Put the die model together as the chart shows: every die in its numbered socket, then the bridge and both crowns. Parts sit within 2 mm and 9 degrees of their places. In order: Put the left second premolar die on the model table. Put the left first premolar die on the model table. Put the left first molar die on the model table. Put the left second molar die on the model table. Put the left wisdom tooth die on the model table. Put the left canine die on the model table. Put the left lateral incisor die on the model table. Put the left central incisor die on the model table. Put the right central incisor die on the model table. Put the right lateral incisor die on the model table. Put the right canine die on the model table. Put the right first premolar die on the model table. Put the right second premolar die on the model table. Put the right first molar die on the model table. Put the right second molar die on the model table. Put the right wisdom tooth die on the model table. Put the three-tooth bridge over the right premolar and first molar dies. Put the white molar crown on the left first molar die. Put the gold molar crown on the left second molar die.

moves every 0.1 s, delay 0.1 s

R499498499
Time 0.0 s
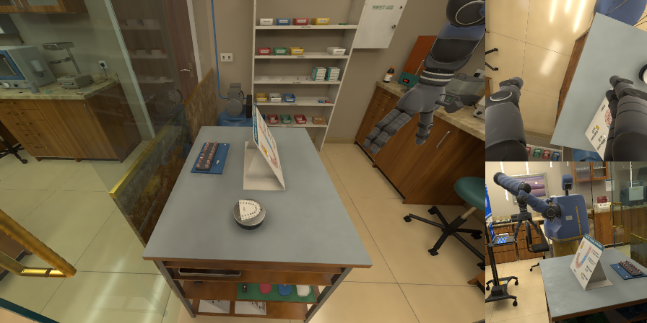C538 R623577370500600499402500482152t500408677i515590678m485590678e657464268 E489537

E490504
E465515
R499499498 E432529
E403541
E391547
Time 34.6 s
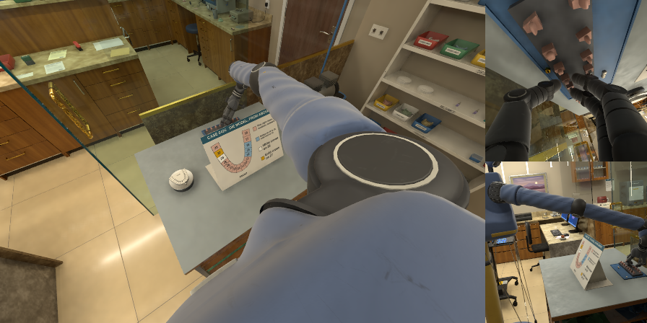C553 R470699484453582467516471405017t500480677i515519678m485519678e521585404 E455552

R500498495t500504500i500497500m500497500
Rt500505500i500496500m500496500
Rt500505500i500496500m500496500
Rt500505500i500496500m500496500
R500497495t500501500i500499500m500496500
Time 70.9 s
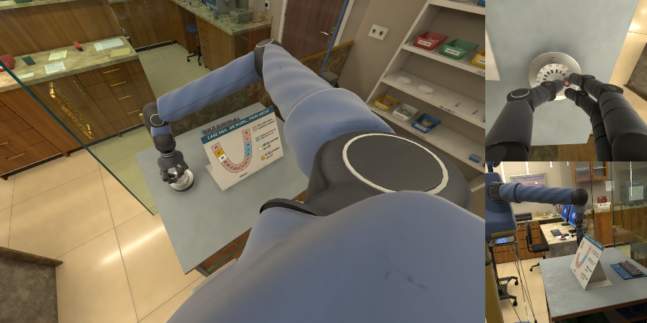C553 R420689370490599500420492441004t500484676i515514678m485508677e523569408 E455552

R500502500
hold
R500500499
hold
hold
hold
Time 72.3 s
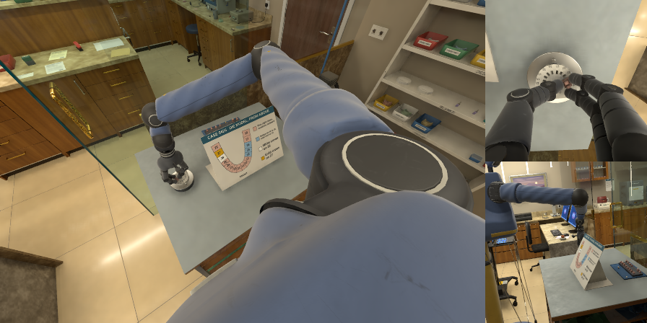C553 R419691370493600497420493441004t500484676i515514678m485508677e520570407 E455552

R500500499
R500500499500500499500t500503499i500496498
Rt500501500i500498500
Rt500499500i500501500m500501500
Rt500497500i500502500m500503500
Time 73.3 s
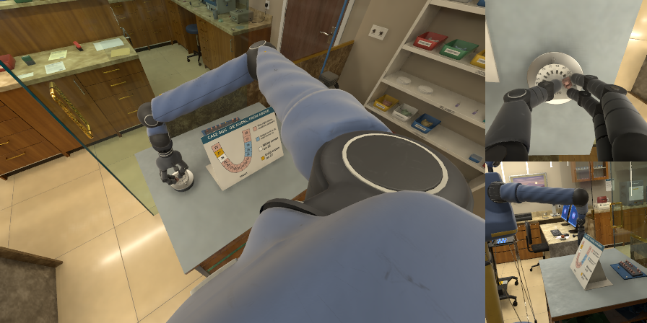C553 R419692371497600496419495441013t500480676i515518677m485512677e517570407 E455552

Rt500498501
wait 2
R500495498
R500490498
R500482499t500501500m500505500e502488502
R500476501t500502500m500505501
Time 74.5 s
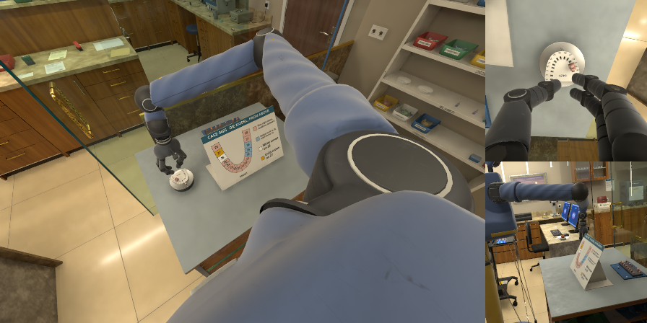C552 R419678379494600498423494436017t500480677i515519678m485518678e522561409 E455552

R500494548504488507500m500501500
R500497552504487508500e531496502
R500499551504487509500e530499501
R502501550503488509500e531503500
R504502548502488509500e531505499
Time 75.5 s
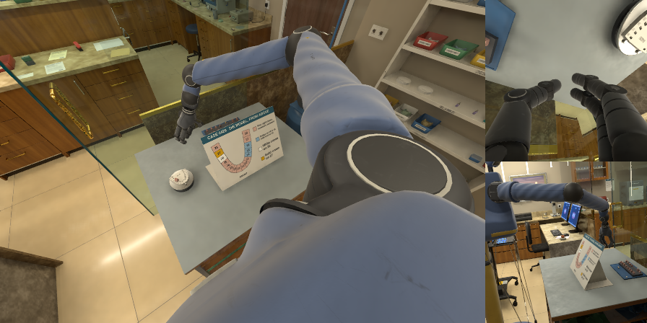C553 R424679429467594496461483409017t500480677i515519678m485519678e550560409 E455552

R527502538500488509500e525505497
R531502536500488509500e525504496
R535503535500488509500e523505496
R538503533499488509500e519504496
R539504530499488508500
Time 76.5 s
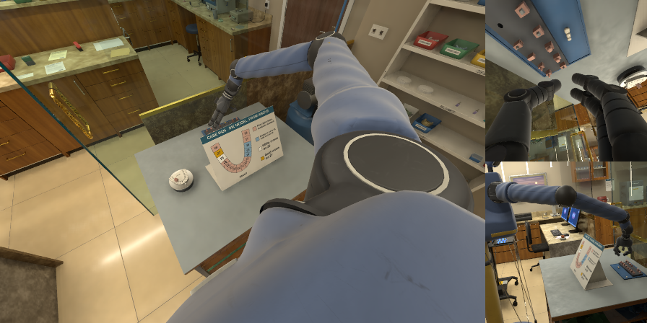C553 R458684462447581474508475404017t500480677i515519678m485519678e569563405 E455552

R523507515499493504500
R520508512499495503500
R516508510499497502500
R511509506
R507509503500499500500
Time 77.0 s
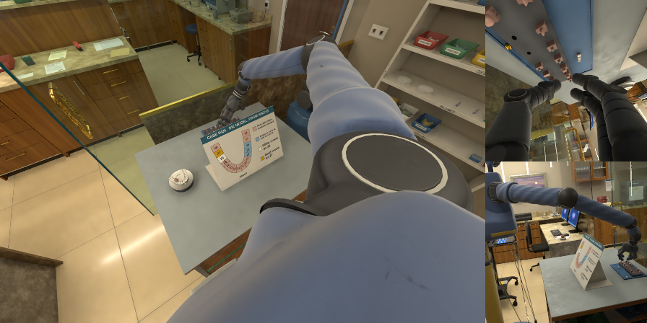C553 R468689470445577467519473406017t500480677i515519678m485519678e564566406 E455552

R504506501
R502503499
R501501498
hold
hold
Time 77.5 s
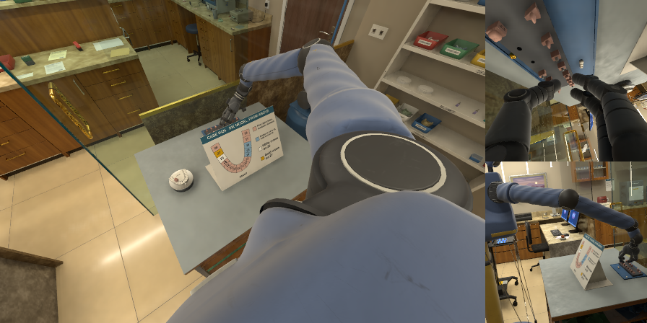C553 R470692471445577466519473406017t500480677i515519678m485519678e562568406 E455552

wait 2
R499501498
R499503499
R499507499
R500510498
R500510498
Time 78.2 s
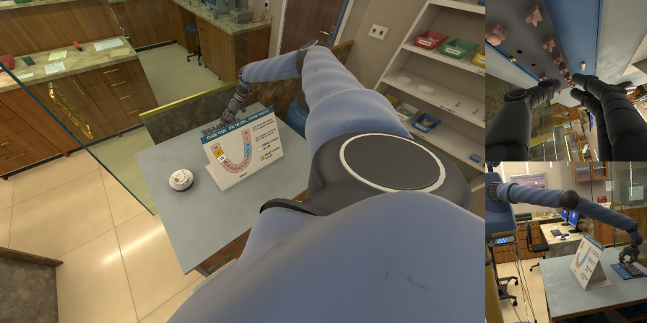C553 R469695471445577466519472406017t500480677i515519678m485519678e560569406 E455552

R500508499
R500507498
R500505498
R500502498
R500501498
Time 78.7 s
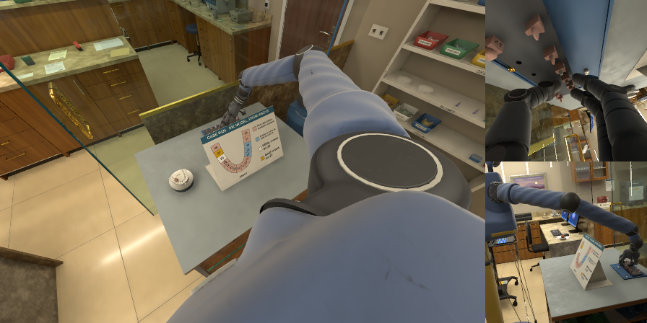C553 R469699471445577466519473406016t500480676i515519678m485519678e558573406 E455552

hold
hold
Rt500503500i500495499m500496500
Rt500504500i500494499
Rm500495500
Rt500503501i500499500m500495500
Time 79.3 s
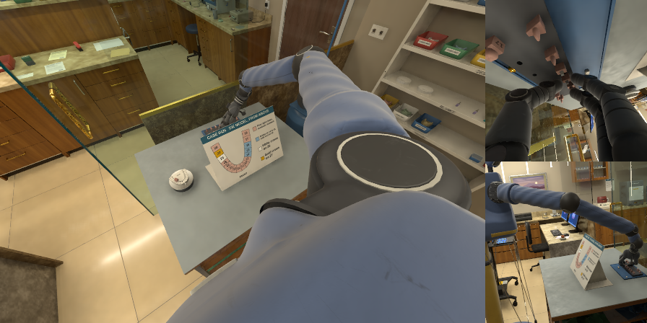C553 R469700471445577467519473406010t500483676i515516678m485517678e558573406 E455552

Rt500498501i500501500m500495500
Rm500495500
Rm500495500
Rt500499500i500499500m500499500
Rt500503499i500497499m500499499
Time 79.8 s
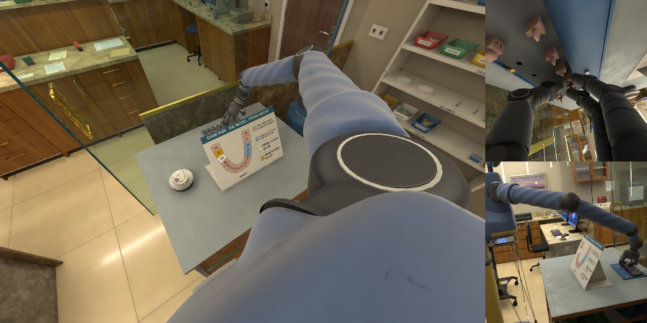C553 R469700471445577467519473406007t500484676i515517678m485510678e558573406 E455552

Rt500505499i500495499m500499499
hold
Rm500499499
Ri500495498m500498499
Ri500494498
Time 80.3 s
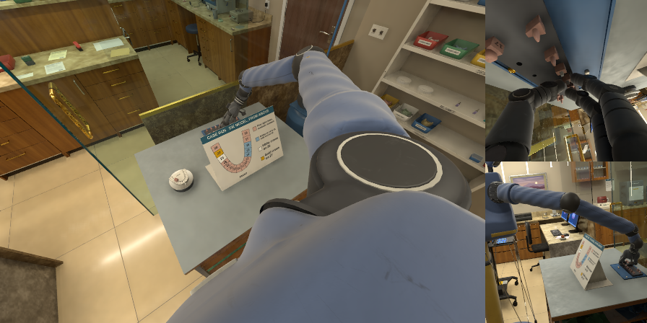C553 R469700471445577467519473406003t500487676i515517678m485508677e558573406 E455552

Rm500499500
Ri500495498
R500497498
R500496498
R500493498
R500490498t500502499i500497499m500501501
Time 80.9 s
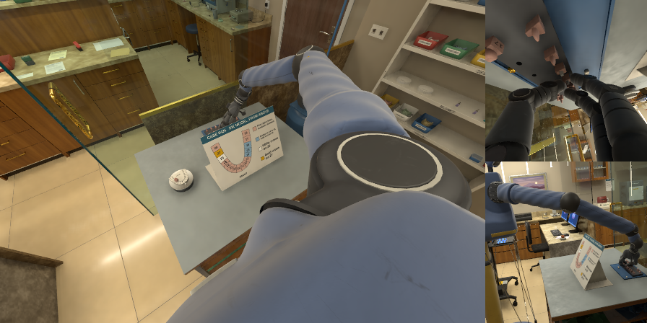C553 R469700471445577467519473406003t500486676i515516678m485507677e558573406 E455552

R500486498
R500482497
R498478496500500499500
R495475493501501498500
R487474487503504496500e511484501
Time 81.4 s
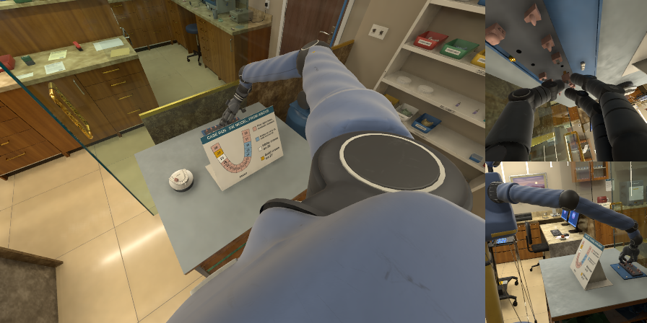C553 R469693471446577467519473406004t500486676i515516678m485508677e561568406 E455552

R481477482504507493500
R473480476505509490500
R468483473506511487500
R465485470506512486500
R463487468505512486500i500496499e480491505
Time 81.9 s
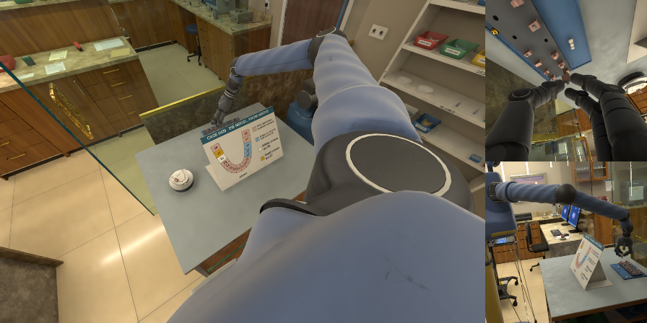C553 R458683462454586480503479402004t500486676i515516678m485508677e569560405 E455552

R461491466504513487500t500503499e471491506
R459492465504514487500t500504499i500495499m500499500
R458493463502515488500i500495498m500499499
R457495461501515490500i500494498m500498499
R460496460500515493500t500504498
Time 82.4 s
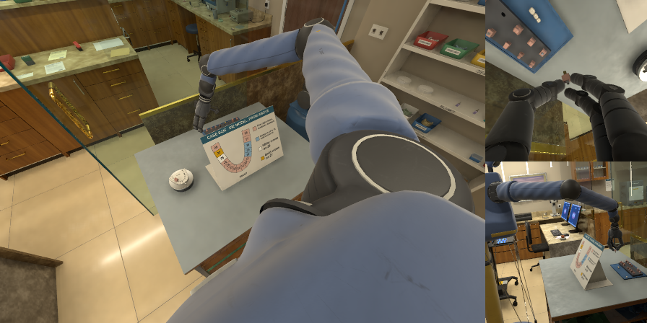C553 R438678446473596496474488404003t500487676i515516679m485507677e555555408 E455552

R463495459500514496500e465503502
R467496458500514499500e473503501
R469495457500514502500e481506500
R475496456500513504500e490508500
R481496457501513506500t500503499
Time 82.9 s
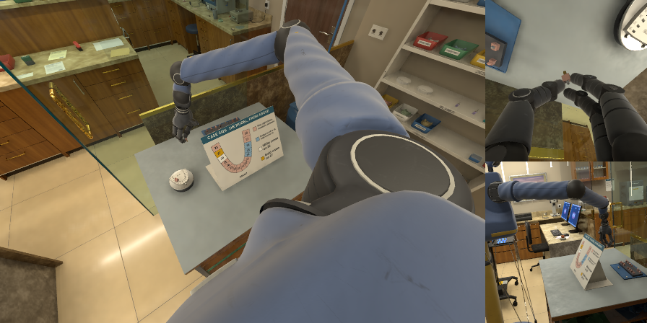C553 R420678425478598503449491414002t500487676i515516678m485506677e540557409 E455552

R486497456501512507500t500502500i500496499m500501501
R491495457502511509500
R496497458502511510500
R500497458503511511500
R503498458504511512500e519514497
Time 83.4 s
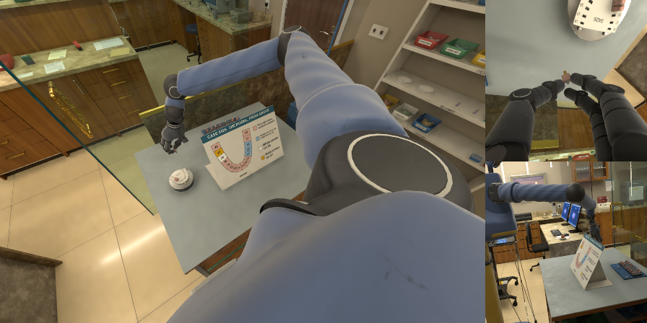C553 R413675404467594512433486427003t500486677i515516679m485507678e543561409 E455552

R506498459505511512500i500495498e518513497
R507500461505510512500e517515497
R506502464505508511500
R506503469505507509500t500504498m500499499
R505504472504506508500t500505498i500494498
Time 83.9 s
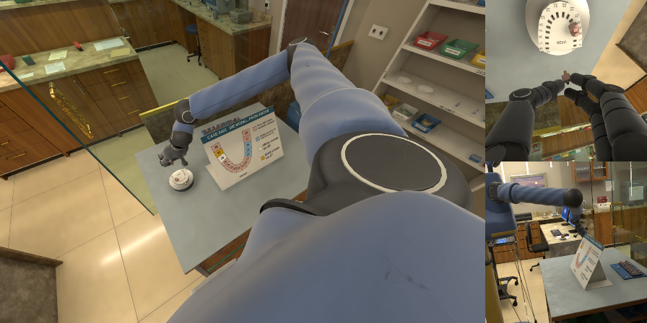C553 R415676383451583529424476440003t500486677i515516678m485507678e550571408 E455552

R504506475503505506500m500498499
R504508479503504504500m500499500
R502509485502502503500
R501509489t500503499i500495499m500501501
R501506493e504503499
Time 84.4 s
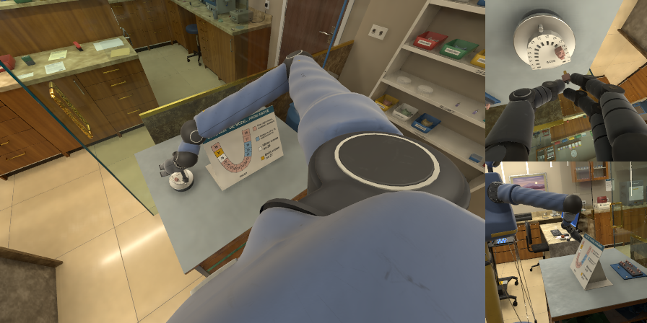C552 R416680374447577536422473444002t500487676i515516678m485506677e549577407 E455552

R500504496
hold
hold
hold
hold
hold
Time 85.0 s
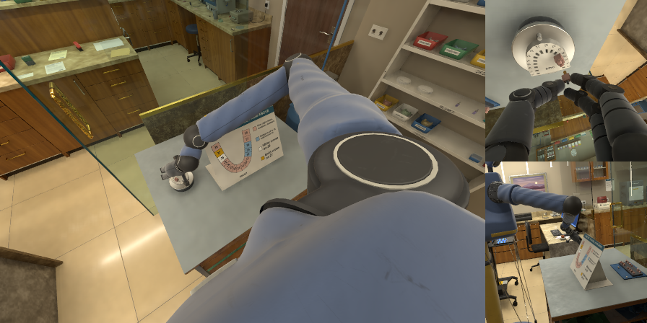C553 R416682372447577536422472444002t500487677i515516679m485506677e549579406 E455552

R500500499500501499500
R499502499
R498504499499501497500
R499506499498501496500
R499505499498501496500
R500505499499501496500
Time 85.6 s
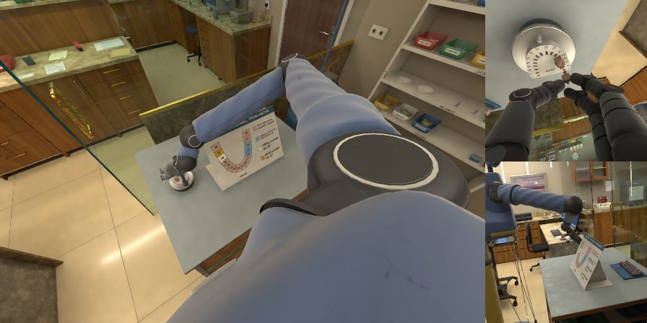C553 R416685373451580535420475445002t500486677i515516679m485506677e545579407 E455552

R500504499
R500504499499501499500
R500503498
hold
hold
